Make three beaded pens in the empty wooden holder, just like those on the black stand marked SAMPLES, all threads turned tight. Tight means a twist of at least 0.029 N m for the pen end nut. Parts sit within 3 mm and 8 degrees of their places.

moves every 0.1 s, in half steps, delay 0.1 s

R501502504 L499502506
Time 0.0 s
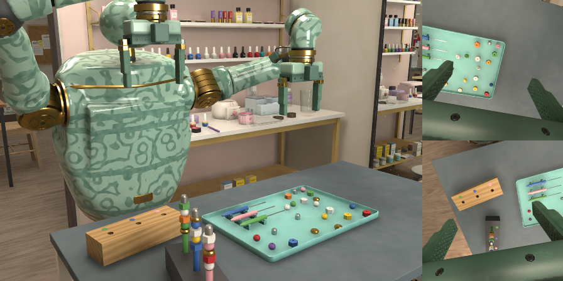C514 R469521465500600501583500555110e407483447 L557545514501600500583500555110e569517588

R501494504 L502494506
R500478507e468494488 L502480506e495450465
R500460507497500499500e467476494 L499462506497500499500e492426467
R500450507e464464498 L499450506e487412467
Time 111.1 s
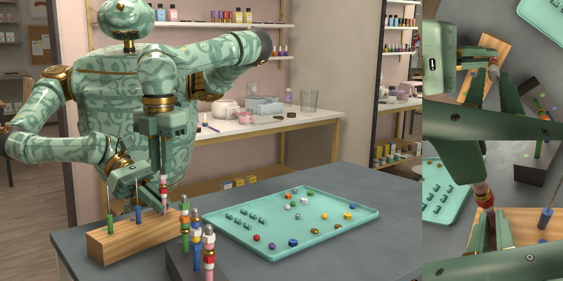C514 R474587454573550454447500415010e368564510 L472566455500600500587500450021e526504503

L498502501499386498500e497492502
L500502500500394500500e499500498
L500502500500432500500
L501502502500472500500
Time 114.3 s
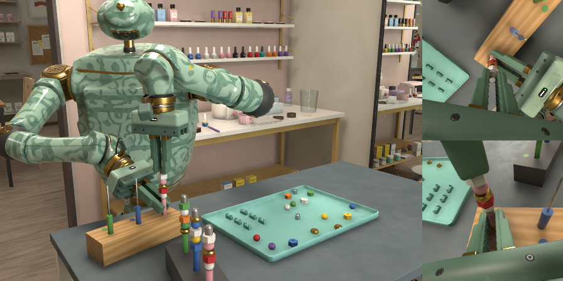C514 R474587454573550454447501415010e368564510 L472566455500600500413500550011e527535498

L501502502500616500500e500496500
L501502502500616500500
L500502500500616500500
L502502499500616500500
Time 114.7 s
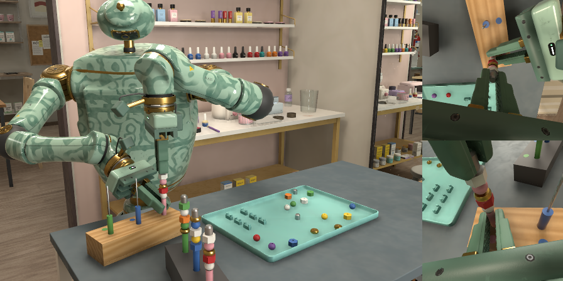C514 R474587454573550454447500415010e368564510 L472566455500600500478500597011e527537497

L502502499500610500510
L502502499500568500500
L498504501500528500500
hold
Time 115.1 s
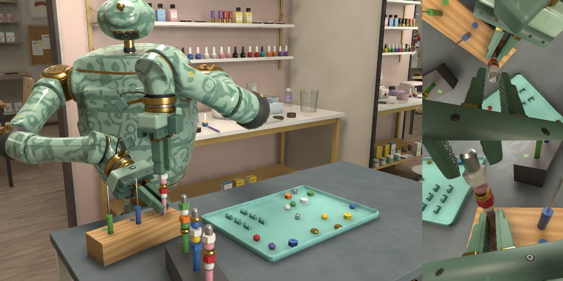C514 R474587454573550454447500415010e368564510 L472566455500600500539500592021e524542497

L499502503499492498500
L501500502500452500500
L501500502500412500500
L500502500500392500500
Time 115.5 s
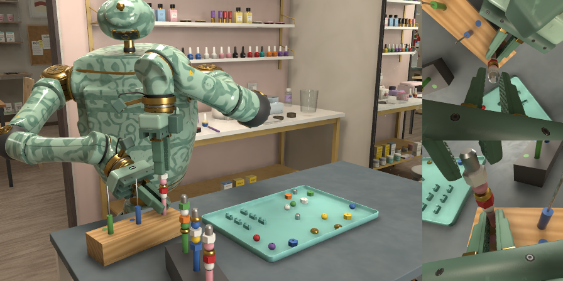C514 R474587454573550454447500415010e368564510 L472566455500600500519500598021e525541497

L498502501500386500500e510464500
L501500502500386500500
L499500503500386500500
L501500502499386498500
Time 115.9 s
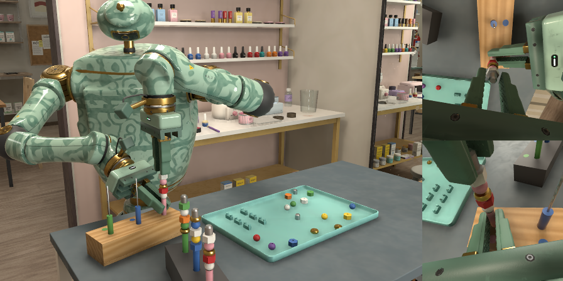C514 R474587454573550454447500415010e368564510 L472566455500600500442500581021e527535497

L501502502499386498500
L498502501498386501500
L498500501498386501500
L499500503500386500500
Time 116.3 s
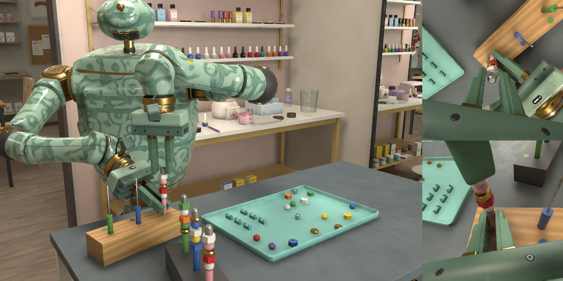C514 R474587454573550454447500415010e368564510 L472566455500600500401500513021e529527498

L501500502500384500500
L500502500500388500500
L498502501500386500500
L498500501500388500500
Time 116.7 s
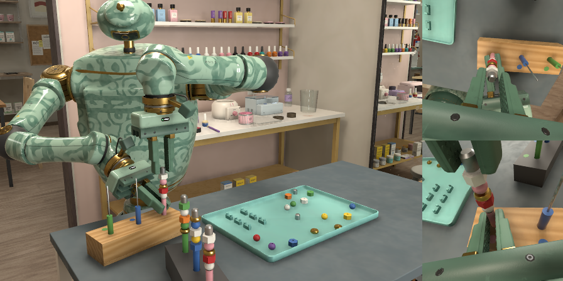C514 R474587454573550454447500415010e368564510 L472566455500600500423500436021e530520499

L499500503499386498500
L501502502502386499500
L499502503500388500500
L498500501500388500500
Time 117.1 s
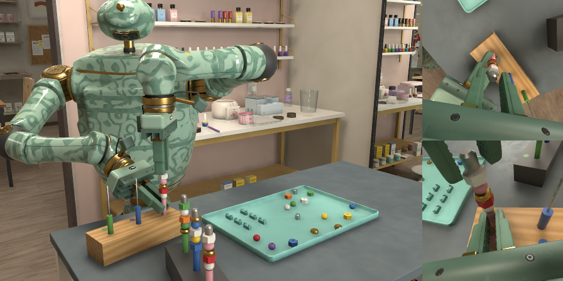C514 R474587454573550454447500415010e368564510 L472566455500600500495500400021e529513501

L498500501500388500500
L498502501502386499500
L499502503502386499500
L499500503499388498500e482456510
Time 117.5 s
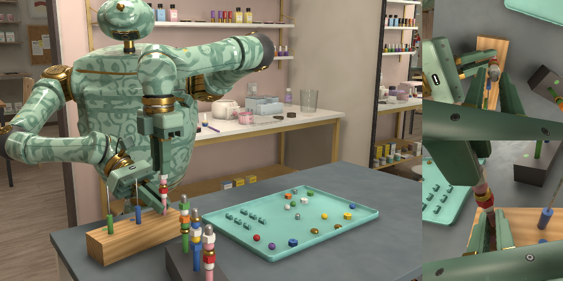C514 R474587454573550454447500415010e368564510 L472566455500600500569500428021e527507502

L499500503499386498500e489462512
L500500500500386500500e496480508
L500502500500394500500e499494503
L501502502500432500500
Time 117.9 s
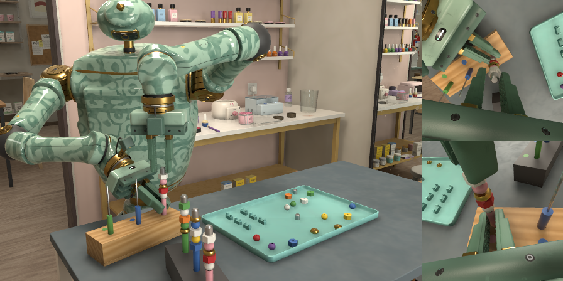C514 R474587454573550454447500415010e368564510 L472566455500600500600500501021e525501503

L499502503
L499502503500496500500
hold
hold
L500502500500502500479
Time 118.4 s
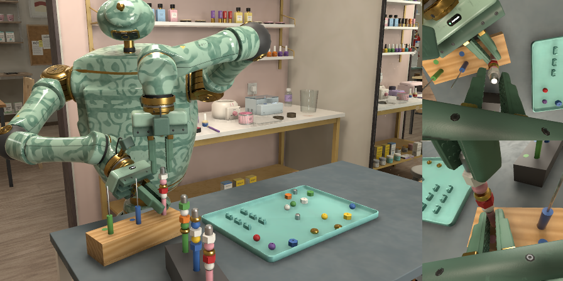C514 R474587454573550454447500415010e368564510 L472566455500600500598500521021e525501504

hold
L501502502500500500500
hold
R501500502 L499502503500506500500
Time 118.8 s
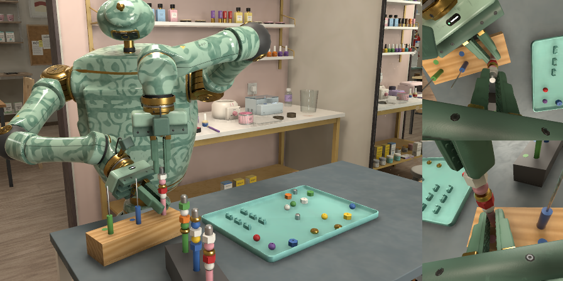C514 R474587454573550454447500415010e368564510 L472566455500600500598500521011e525501503

L500502500500544500500
L500502500500586500500
L500502500501608502500
L500502500499612503500
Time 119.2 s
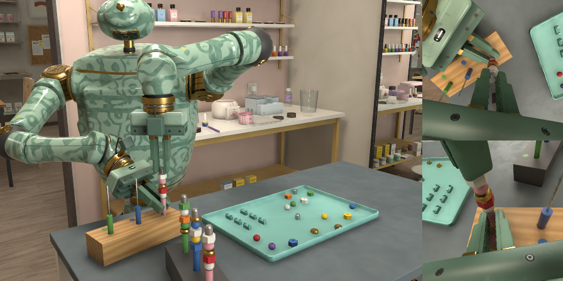C514 R474587454573550454447501415010e368564510 L472566455501600500598499481011e526504503

L500502500498612501500
L500502500498612501500
L500502500500612500500
R501502502 L499502498500610500500
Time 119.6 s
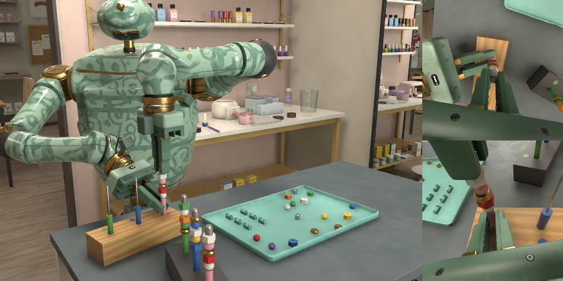C514 R474587454573550454447501415010e368564510 L472566455500600500554500416011e528511501

L499502498500610500500
L500502500499612503500
L500502500499614503500
L498502501498612501500
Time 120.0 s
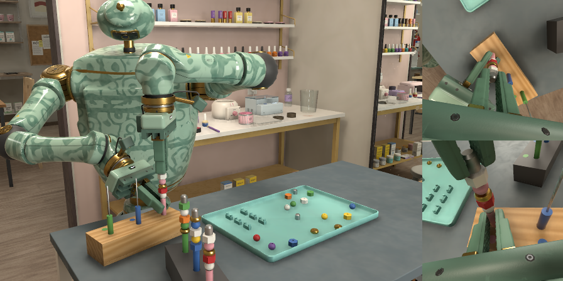C514 R474587454573550454447501415010e368564510 L472566455500600500476500403011e529518500

L498502501498610501500
L498502501500612500500
L498502501501612502500
L498502501501612502500
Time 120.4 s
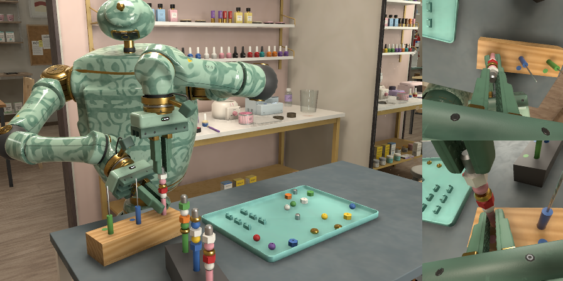C514 R474587454573550454447501415010e368564510 L472566455501600500414501449011e529525499

L498502501499612503500
L498502501498614501500
L498502501500612500500
L499502503500610500500
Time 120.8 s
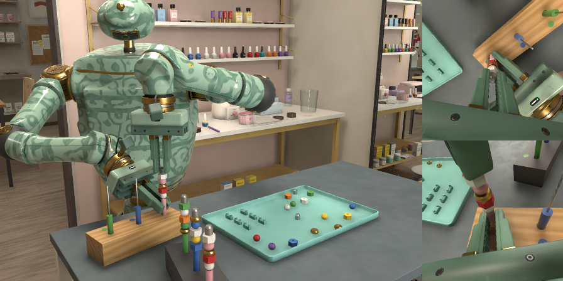C514 R474587454573550454447501415010e368564510 L472566455500600500404500528011e528532498

L501502502501610502500e497506499
L501502502501612502500e500496500
L501502502500612500500
L501502502500612500500
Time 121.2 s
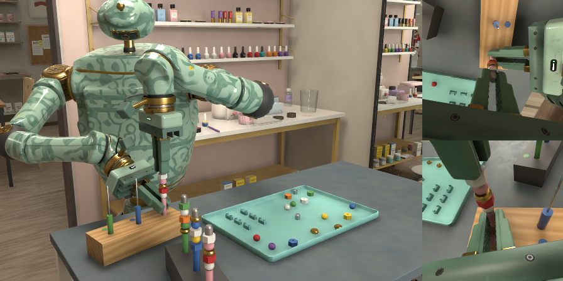C514 R474587454573550454447500415010e368564510 L472566455500600500453500588011e527535497

L500502500500612500500
L500502500500606500510
L500502500500566500500
L500502500500526500500
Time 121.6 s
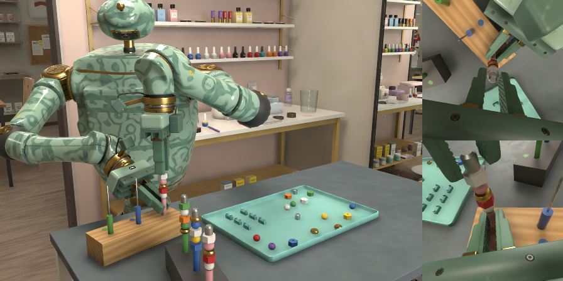C514 R474587454573550454447500415010e368564510 L472566455500600500526500597021e525541497

hold
L501502502499492498500
L499502503499454498500
L499502503500412500500
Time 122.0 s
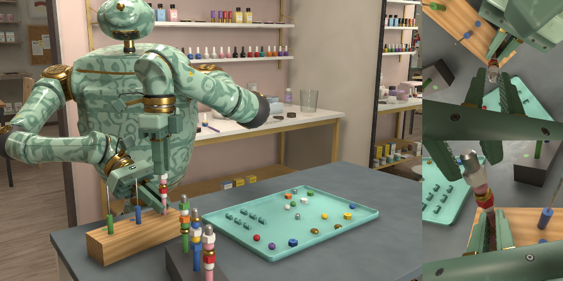C514 R474587454573550454447500415010e368564510 L472566455500600500526500597021e524542497

L501502502500390500500
L501500502500384500500
L499500503500386500500e508464502
L498500501498386501500
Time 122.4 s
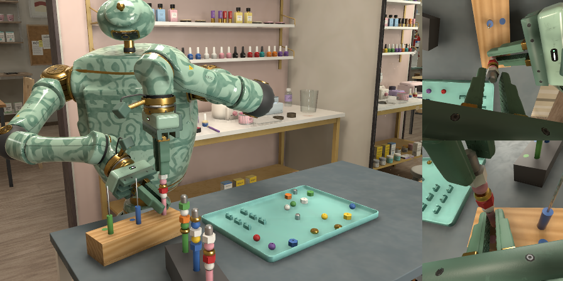C514 R474587454573550454447500415010e368564510 L472566455501600500450500587021e527535497

L500502500498386501500
L501502502500384500500
L499502503500386500500
L499500503499386498500
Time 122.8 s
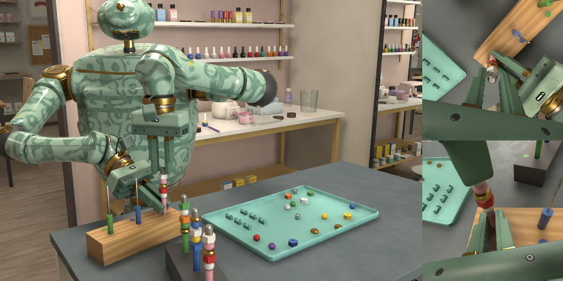C514 R474587454573550454447500415010e368564510 L472566455500600500402500522021e529529498

L499500503499386498500
L499500503500384500500
L500502500500384500500
L500500500500386500500
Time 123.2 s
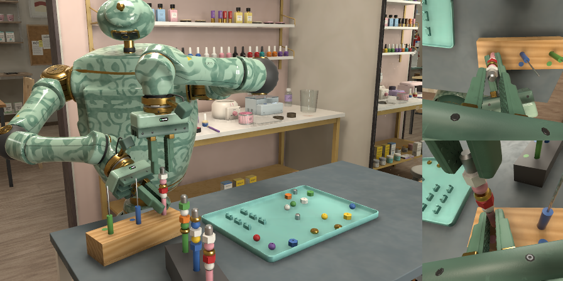C514 R474587454573550454447500415010e368564510 L472566455500600500417500444021e529521499

L498500501500386500500
L499500503500386500500
L499502503499384498500
L499502503499384498500
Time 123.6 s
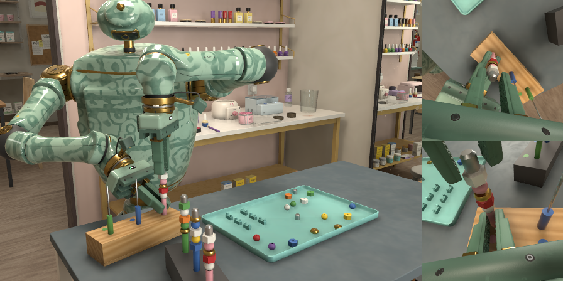C514 R474587454573550454447500415010e368564510 L472566455500600500486500401021e529515500

L498502501500386500500
L498500501500384500500
L499500503500386500500e487458509
L499500503500384500500
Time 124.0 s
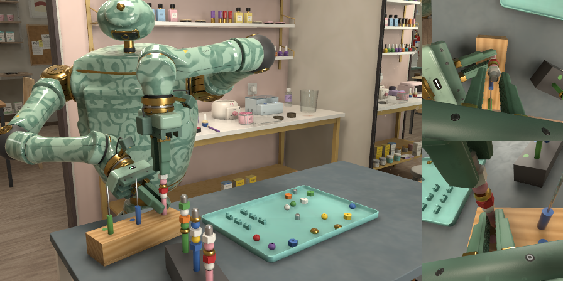C514 R474587454573550454447500415010e368564510 L472566455500600500564499423021e528508502

L499502503500388500500
L500502500500386500500e491474508
L500500500500386500500e496486505
L498500501502394499500e497498499
